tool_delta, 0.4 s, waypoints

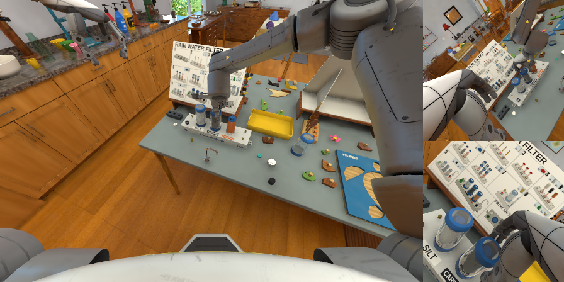R 31 442 552, 4 100 5, 12 -6 99, 64, tips 12 11 134, 26 91 136, 7 91 135, -11 43 71. L -298 160 452, 0 100 0, -70 0 -71, 62, tips 12 -12 134, 26 -90 135, 6 -90 135, -11 -43 71. Base. Head 0 50. Camera 592, 0 77 64, 100 0 0

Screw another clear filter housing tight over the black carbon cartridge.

R506502500506504486499t500500500i500500500m500500500r500500500 L498502501500500500501t500500500i500500500m500500500r500500500 B500500500
